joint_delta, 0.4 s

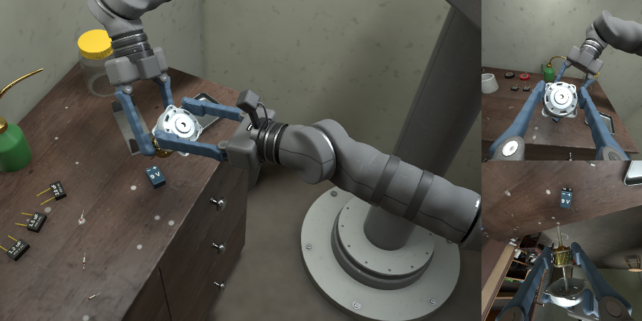R joints 67 14 -55 47 119 -92 117, 692 -22 145, 0 65 -76, -92 -30 -25, 42. L joints 52 39 -66 99 55 -19 14, 664 12 220, 62 -74 -24, -77 -64 -3, 70. Camera 826 583 884, -27 -55 -79, -91 41 2

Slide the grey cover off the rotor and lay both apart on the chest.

R499495503481499501484491 L507528516545510469527490
